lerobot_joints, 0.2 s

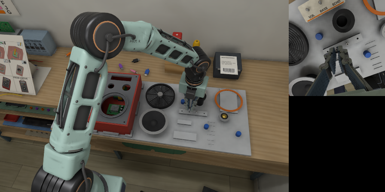R joints 12 44 -32 99 31 46 -48, 450 -299 69, 0 0 -100, -19 -98 0, 7. Torso joints 397. Base. Camera -47 -259 862, 55 17 -82, 17 -98 -9
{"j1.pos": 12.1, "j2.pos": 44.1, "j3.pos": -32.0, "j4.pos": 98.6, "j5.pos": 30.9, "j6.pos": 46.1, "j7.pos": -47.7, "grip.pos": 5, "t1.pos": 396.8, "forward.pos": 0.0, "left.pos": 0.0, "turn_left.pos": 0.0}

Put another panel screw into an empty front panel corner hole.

{"j1.pos": 7.6, "j2.pos": 40.2, "j3.pos": -34.2, "j4.pos": 98.7, "j5.pos": 28.2, "j6.pos": 49.9, "j7.pos": -43.0, "grip.pos": 0, "t1.pos": 396.6, "forward.pos": 0.0, "left.pos": 0.1, "turn_left.pos": 0.0}
